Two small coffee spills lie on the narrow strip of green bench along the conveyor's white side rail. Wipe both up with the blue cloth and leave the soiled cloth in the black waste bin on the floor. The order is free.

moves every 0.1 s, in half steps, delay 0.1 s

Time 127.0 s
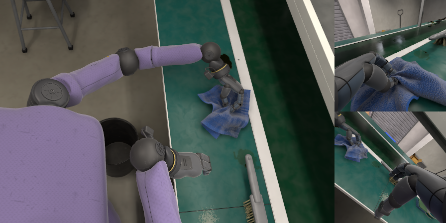C561 R518707323499600499599501513083t517489604i526592607m507592607e505672245 L562749391493581442403507522002t518472605i526454607m507454607e470732430

L507506394492490503500
L507506394492492503500
L507504400494492504500
L506504413495494502500
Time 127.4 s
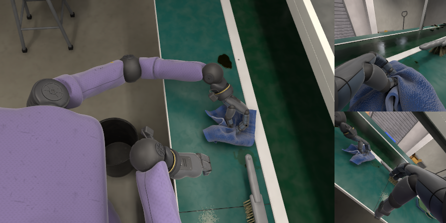C561 R518707323499600499599501513083t517489604i526592607m507592607e504672245 L564749371495578437401506515002t518472605i526454607m507454607e473735425

L504504427496496500500
L501502437497498501500
L502502442
L503502443
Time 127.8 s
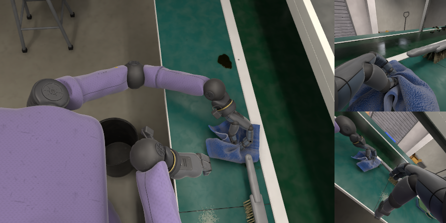C561 R518707323499600499599501513083t517489604i526592607m507592607e504672245 L566749357496577436401505512002t518472605i526454607m507454607e477737420

L502502446
L503502449
L501502457
L498502479
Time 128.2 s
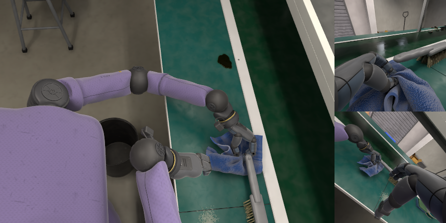C561 R518707323499600499599501513083t517489604i526592607m507592607e504672245 L567749347496577436401505512002t518472605i526454607m507454607e481737415

L497502501
L498502519
L503502523i500525484
L508502506
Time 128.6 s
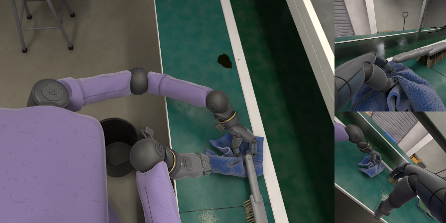C561 R518707323499600499599501513083t517489604i526592607m507592607e504672245 L567749348496576435401505512002t518471605i526454607m507454607e481737414

L511502485
L507502470m500515492
L502502477
L497502501
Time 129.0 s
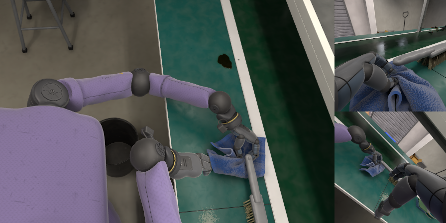C561 R518707323499600499599501513083t517489604i526592607m507592607e504672245 L569749346496576436401505512002t518472605i526454607m507454607e482737412

L495502526
L493502545
L494502554
L493502556
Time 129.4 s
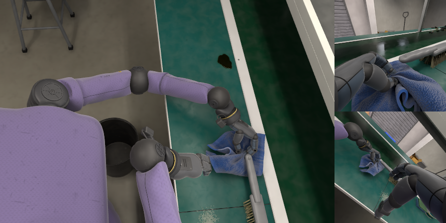C561 R518707323499600499599501513083t517489604i526592607m507592607e504672245 L568749352496576435401505512002t518472605i526454607m507454607e481737415

L491502560502500501500
L491502566506498501500
L489502574511498500500
L488500582516498498500
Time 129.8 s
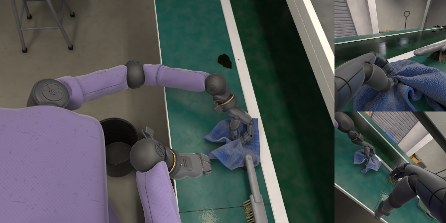C561 R518707323499600499599501513083t517489604i526592607m507592607e504672245 L567749365497578437401505511002t518472605i526454607m507454607e477737420

L487498590518496499500
L485496594520496500500
L486492592520496500500
L485490588519496497500
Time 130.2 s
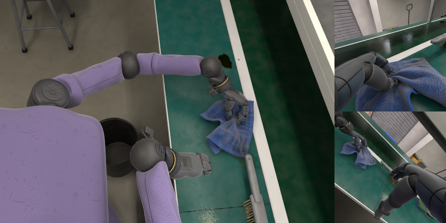C561 R518707323499600499599501513083t517489604i526592607m507592607e504672245 L564749385499586448401505510002t518472605i526454607m507454607e472734428

L488488578516498498500
L489490559513498499500
L493490536509498500500
L495494515m500516492
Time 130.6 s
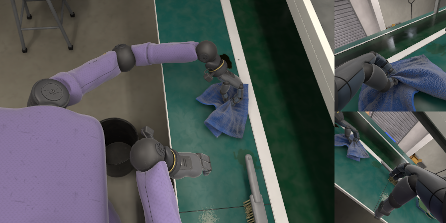C561 R518707323499600499599501513083t517489604i526592607m507592607e504672245 L562748400501591458400505508002t518472605i526454607m507454607e468730433

hold
hold
Lt504465482i500525483
hold
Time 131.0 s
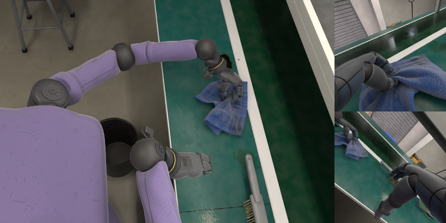C561 R518707323499600499599501513083t517489604i526592607m507592607e504672245 L562747401501591459400505508002t518472605i526455607m507455607e467730434

L499498506504500500500
L498500523511498500500
L500504546519494502500
L502506569525492502500
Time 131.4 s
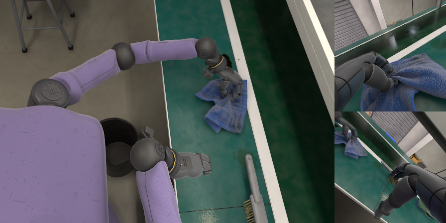C561 R518707323499600499599501513083t517489604i526592607m507592607e504672245 L562748405501593463400504507002t518472605i526455607m507455607e467729434

L502506584531490503500
L501506592533488504500
L502506590533488504500
L502506586533490504500
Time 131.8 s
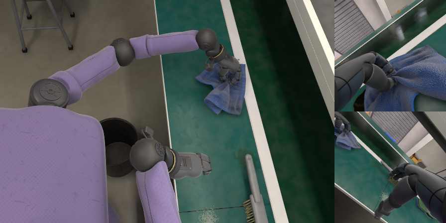C561 R518707323499600499599501513083t517489604i526592607m507592607e504672245 L564750424501599485400501500002t517472605i526455607m507455607e467726436

L499504576525492502500
L496502564513496501500
L493500556
L492498553502500501500
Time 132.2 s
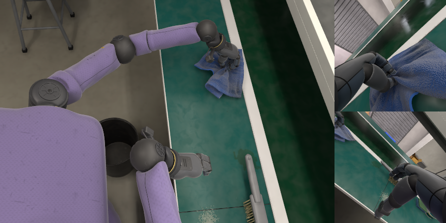C561 R518707323499600499599501513083t517489604i526592607m507592607e504672245 L564750439501600499400501496002t517472605i526455607m507455607e467723436

L492498553
L493498551
L493498550
L493498550
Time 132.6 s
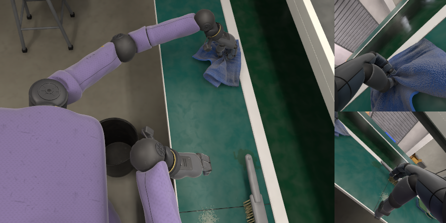C561 R518707323499600499599501513083t517489604i526592607m507592607e504672245 L563750451500600500400500496002t517472605i526455607m507455607e468720436

L488496547
L481496542
L474496530
L466496509
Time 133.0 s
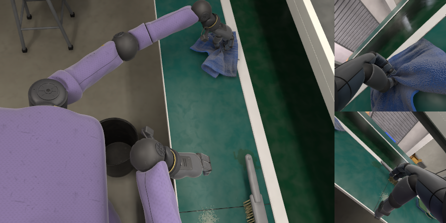C561 R518707323499600499599501513083t517489604i526592607m507592607e504672245 L561750461501600500400501496002t517472605i526455607m507455607e469718435

L470498483
L482500461
L495500447
L501502444
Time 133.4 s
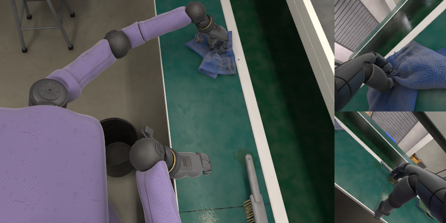C561 R518707323499600499599501513083t517489604i526592607m507592607e504672245 L556750457501600500400501496002t517472605i526455607m507455607e462721440

L503504443
L503504443
L502502442
L499500438
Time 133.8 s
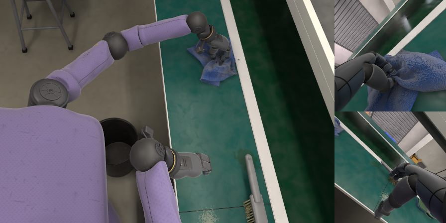C561 R518707323499600499599501513083t517489604i526592607m507592607e504672245 L556750446501600500400501496002t517472605i526455607m507455607e460724441

L491494437
L479486438
L465470450
L450450469
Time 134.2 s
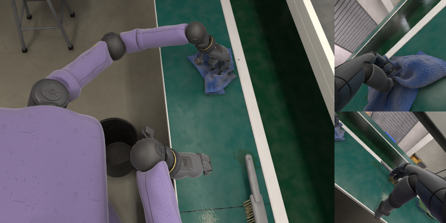C561 R518707323499600499599501513083t517489604i526592607m507592607e505672245 L554749434500600500400500496002t517472605i526455607m507455607e459725441

L441438485
L437432490
L438428488
L439426489
